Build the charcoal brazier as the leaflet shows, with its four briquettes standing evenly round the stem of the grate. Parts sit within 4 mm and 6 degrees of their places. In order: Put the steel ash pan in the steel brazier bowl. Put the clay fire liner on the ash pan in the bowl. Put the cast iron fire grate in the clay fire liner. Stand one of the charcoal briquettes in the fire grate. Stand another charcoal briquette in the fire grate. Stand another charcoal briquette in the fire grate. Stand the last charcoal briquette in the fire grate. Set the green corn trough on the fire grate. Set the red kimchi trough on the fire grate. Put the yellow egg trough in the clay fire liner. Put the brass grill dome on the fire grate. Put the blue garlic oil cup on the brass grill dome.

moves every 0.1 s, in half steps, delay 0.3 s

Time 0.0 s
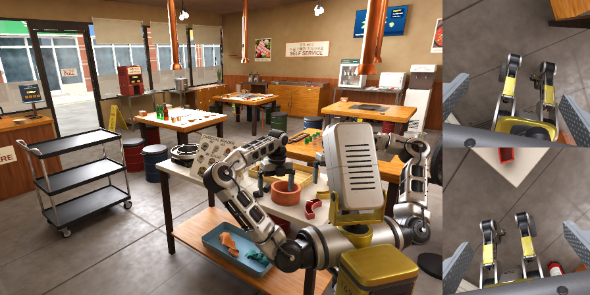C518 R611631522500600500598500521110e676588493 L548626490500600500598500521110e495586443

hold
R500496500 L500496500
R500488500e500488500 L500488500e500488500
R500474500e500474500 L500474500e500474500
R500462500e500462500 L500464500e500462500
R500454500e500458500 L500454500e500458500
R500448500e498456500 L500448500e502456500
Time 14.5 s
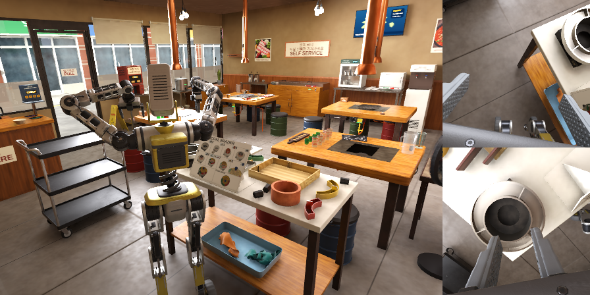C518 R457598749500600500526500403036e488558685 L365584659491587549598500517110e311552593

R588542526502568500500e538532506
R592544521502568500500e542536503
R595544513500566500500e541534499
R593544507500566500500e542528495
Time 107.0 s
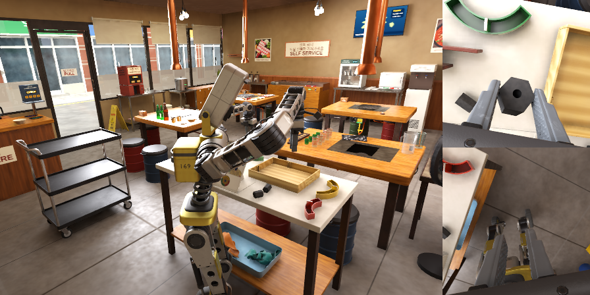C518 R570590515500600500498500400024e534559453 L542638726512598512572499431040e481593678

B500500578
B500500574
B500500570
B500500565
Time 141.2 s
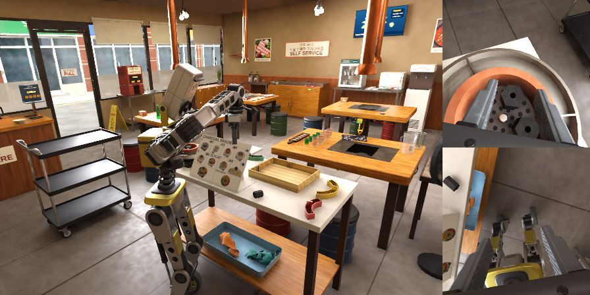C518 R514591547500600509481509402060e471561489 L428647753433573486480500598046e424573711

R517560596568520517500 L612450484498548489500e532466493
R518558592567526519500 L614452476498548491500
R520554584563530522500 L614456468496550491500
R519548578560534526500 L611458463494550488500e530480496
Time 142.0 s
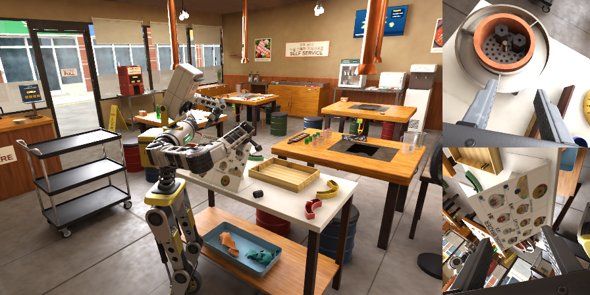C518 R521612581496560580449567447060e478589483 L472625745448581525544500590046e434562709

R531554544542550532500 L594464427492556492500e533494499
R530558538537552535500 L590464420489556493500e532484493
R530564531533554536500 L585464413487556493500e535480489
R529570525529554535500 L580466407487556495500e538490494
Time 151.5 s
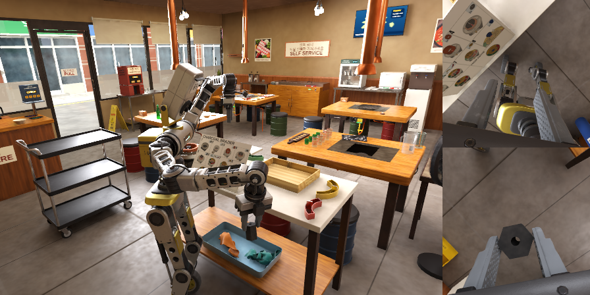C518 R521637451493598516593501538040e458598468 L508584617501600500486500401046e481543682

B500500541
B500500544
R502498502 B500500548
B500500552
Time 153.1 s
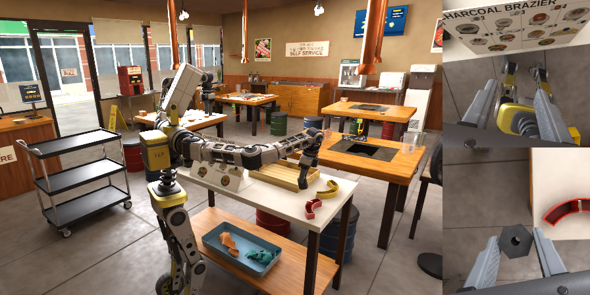C518 R589637541484598508549501587040e527598513 L476584663501600500550500413046e417543698

B500500586
B500500587
B500500588
B500500588
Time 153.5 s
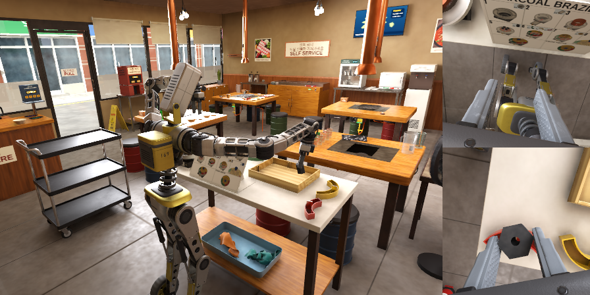C518 R597637590483599504523500597040e547598548 L454584674501600500572500431046e385543690

B500500588
B500500588
B500500588
B500500588
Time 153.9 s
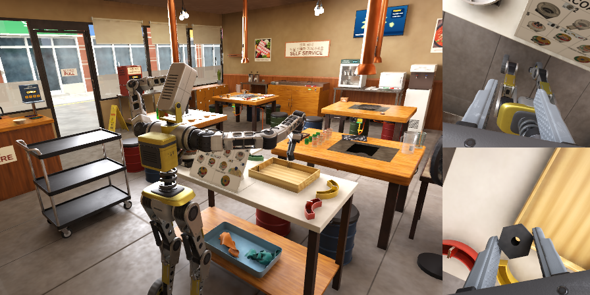C518 R592636634483599499497500600040e555598582 L432584679501600500588499452046e361543676

B500500587
B500500586
B500500584
B500500583
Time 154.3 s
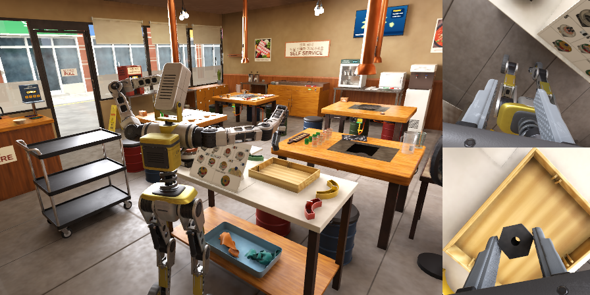C518 R575636676484599495471500596040e553598616 L410584678501600500597499477046e342543656

B500500582
B500500580
B500500577
B500500574
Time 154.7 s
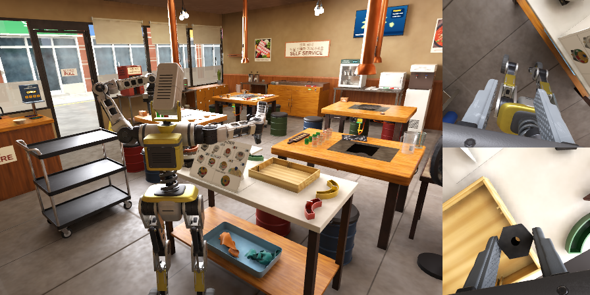C518 R554636707485599491450500587040e547598639 L392584672501600501600499498046e331543639

B500500572
B500500570
B500500567
R502500500 B500500563
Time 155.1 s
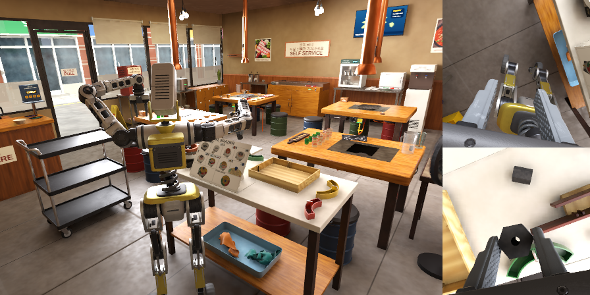C518 R521636736488599488430500571040e529598672 L373584661500600501597499524046e322543611

L502500500 B500500559
B500500556
R500500498 B500500553
Re500492498 B500500549
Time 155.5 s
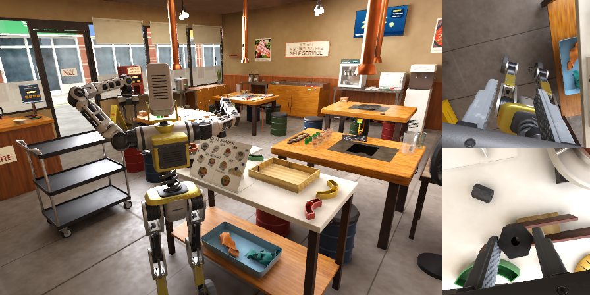C518 R496637750490599486419500559040e516598686 L362584651500600501592499540046e321543595

B500500545
R502498500 B500500540
B500500536
B500500532
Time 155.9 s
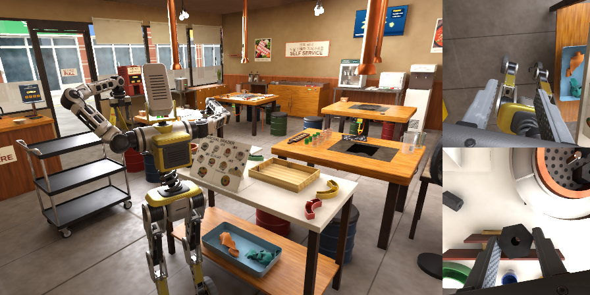C518 R471637759493599485411501545040e501597699 L354584641500600501584500554046e322543579

B500500528
B500500523
R502500500 B500500518
L502500502 B500500514
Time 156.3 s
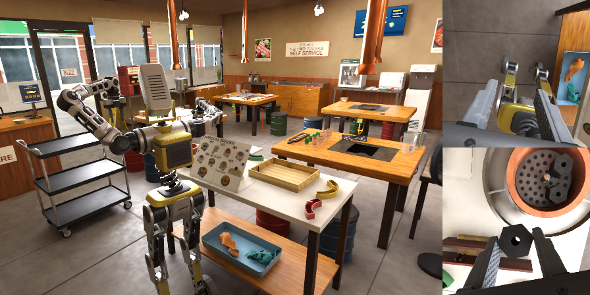C518 R453636762494599484407500536040e489597707 L350584633500600501578500562046e324543567

B500500509
B500500504
hold
hold
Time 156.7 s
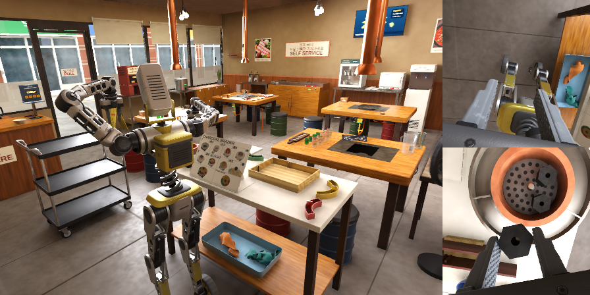C518 R445636764495599484405500531040e482597710 L348584629500600501575500566046e326543562

B498500503
B489500514
B476499529
R499496496 B468499539
L504498493 B471499536
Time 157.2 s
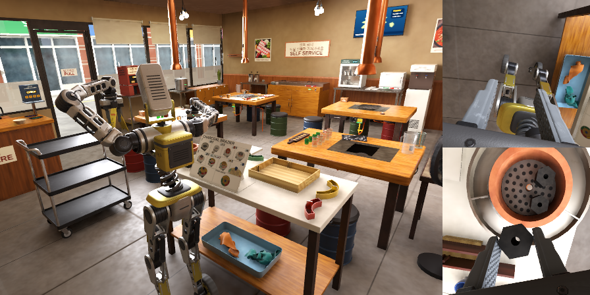C518 R444637764495599484405500530040e481597711 L348584629500600501575500567046e327542561

B483500521
R499504506
R501504506
L499500504
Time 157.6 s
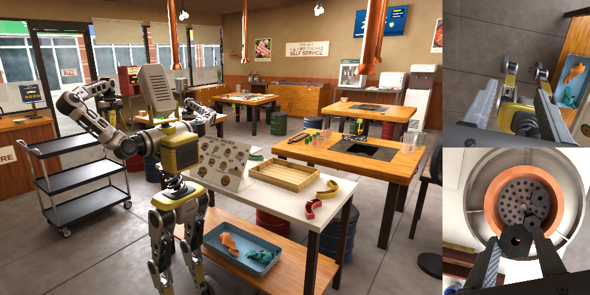C518 R435636755497599484402500520040e477597707 L353584611500600501567499574046e340543541

hold
hold
hold
R500512500
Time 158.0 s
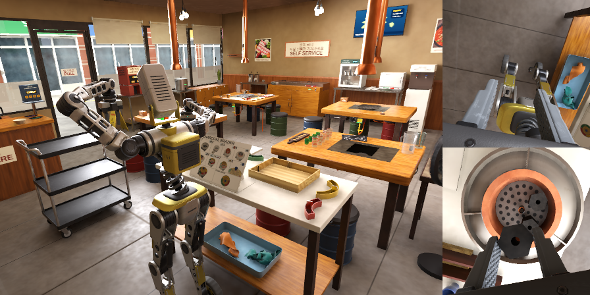C518 R434637756497599483402500520040e477597707 L353584612500600501567500574046e339543542

R500526500
R500542500
R500548500
R500540500
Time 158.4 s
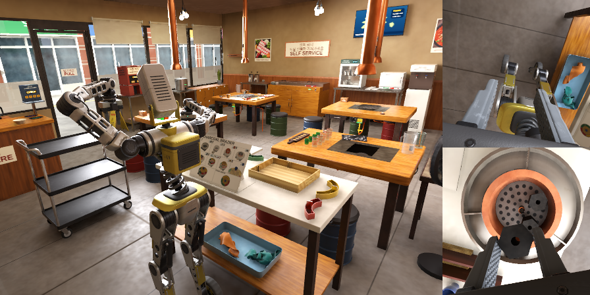C518 R434638756497599483402500520040e477598707 L353584612500600501567500574046e339542542

R500528500
R500514500
hold
hold
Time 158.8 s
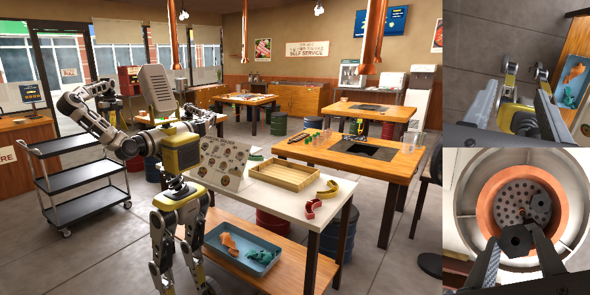C518 R434647756497599483402500520040e478601707 L353584612500600501567500574046e339542542

R499500487491500502500
R494500472485500503500
R489504450474500504500
R487512438468500507500
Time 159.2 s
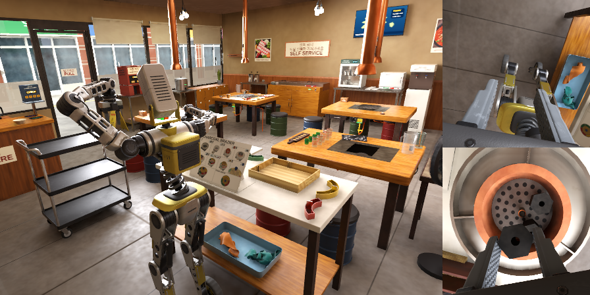C518 R434648756497599483402500520040e478601707 L353584612500600501567500574046e339542542

R491530449472500506500
R495548468483500502500
R497556485491502502500
R499556496
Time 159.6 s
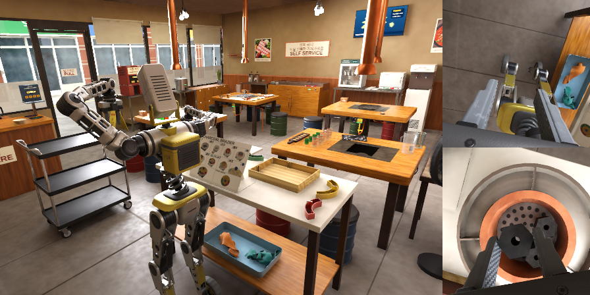C518 R432649747493594467402500520040e479603707 L353584612500600501567500574046e339542542

R500552500500500500500
R500548500
R500542500
R500534500e496504501
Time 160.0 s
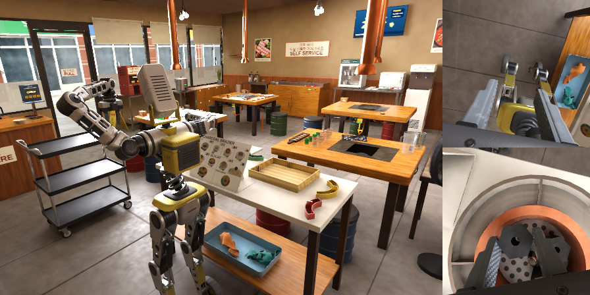C518 R432662742491591459402500521040e478609706 L353584612500600501567500574046e339542542

R500524500
R500516502
R500510500
hold
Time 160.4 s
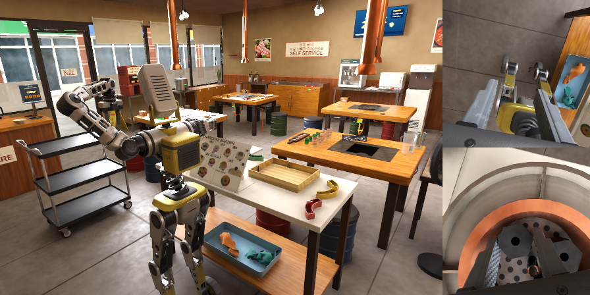C518 R432670742492591459402500520040e477611706 L353584612500600501567500574046e339543542

hold
R500500500
hold
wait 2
R500502500500500500510
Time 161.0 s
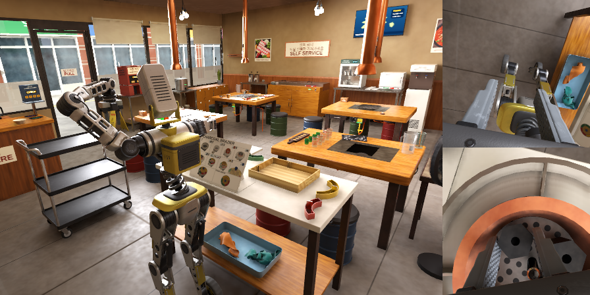C518 R432671742492591459402500520040e477611706 L353584612500600501567500574046e339543542

R500502500500500500506
R500500502
R500488502
R500474500
R500450498500502500500
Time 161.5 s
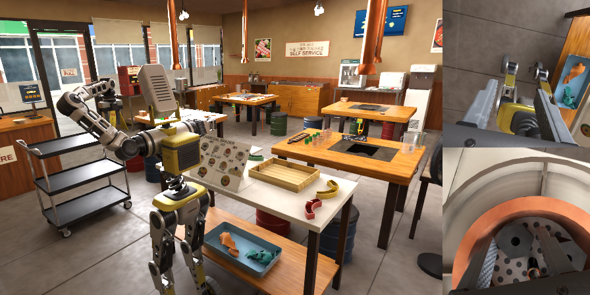C518 R432672742492591459402500521046e477611706 L353584612500600501567500574046e339543542

R504428499502506500514
R526438504507524497500
R550466507513550495500
R566490507516564491500
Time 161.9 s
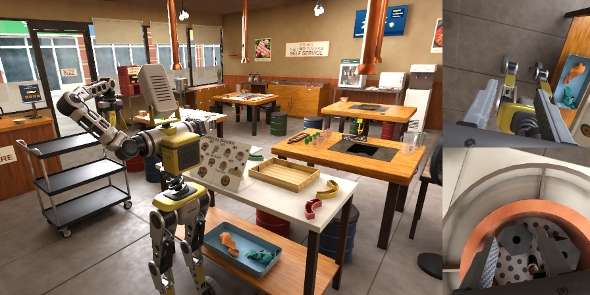C518 R432666742492591459402500521046e478609706 L353584612500600501567500574046e339543542

R569498503517568489500
R567502501515568489500
R568506499513566487500
R570508497512566484500
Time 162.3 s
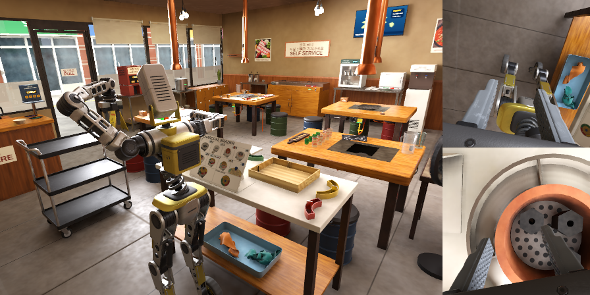C518 R441657743484595472413501550060e493604702 L353584612500600501567500574046e339543542

R571508495510568484500
R570508491506568481500
R571510487504566480500
R569512485502566480500
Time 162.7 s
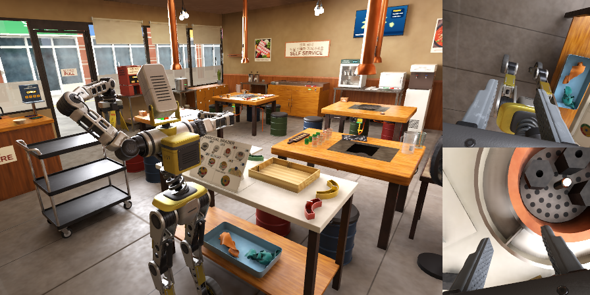C518 R456658743485598490448500585060e509599692 L353584612500600501567500574046e339543542

R568514480500568480500e524490475
R566514478498568481500e519492478
R565514476496568481500e514492483
R564516471492568480500e508494490
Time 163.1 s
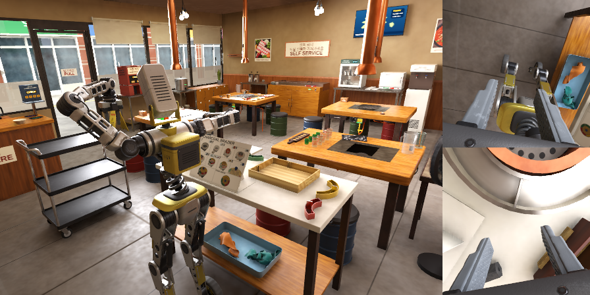C518 R471660741496600500495500600060e517594685 L353584612500600501567500574046e339543542

R563518467490566481500
R561520467487566485500
R557522464485566484500
R549524464487564487500
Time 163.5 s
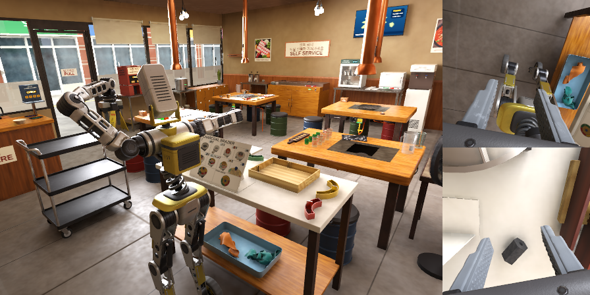C518 R485664735510599495544500590060e520592681 L353584612500600501567500574046e339543542

R545526465486558489500
R535528471487548493500
R528530476489538495500
R518528484493526496500
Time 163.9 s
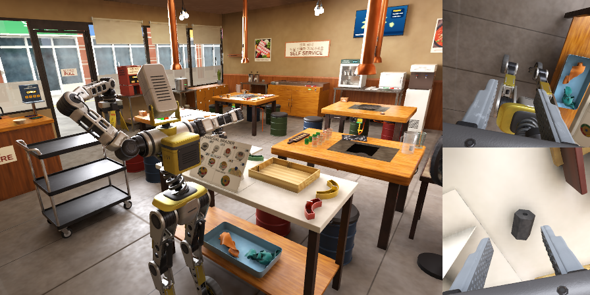C518 R497668728515597479581500558060e521591680 L353584612500600501567500574046e339543542

R510526490497514497500
R503516497500506500500
hold
R500500500
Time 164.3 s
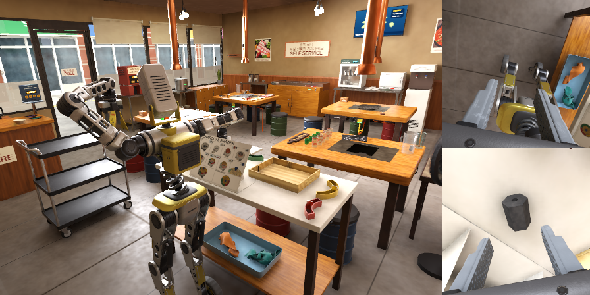C518 R503675722511594468595500532060e521591680 L353584612500600501567500574046e339543542

hold
hold
R502512500
R504524499
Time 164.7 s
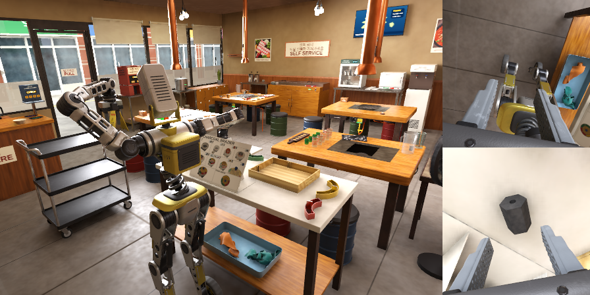C518 R503677722510594467596500529060e521591680 L353584612500600501567500574046e339543542

R505542495500498500500
R506554493
R504554493
R502546492
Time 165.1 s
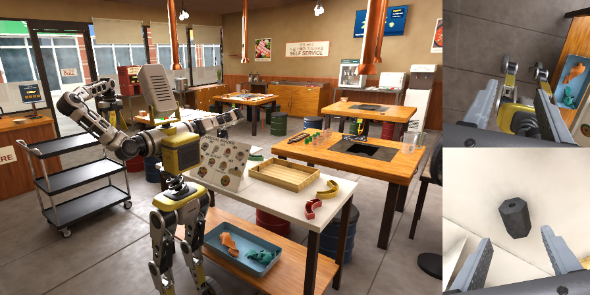C518 R504682721510594467595500530060e520592682 L353584612500600501567500574046e339543542

R502534492
R503522497
R502512498
hold
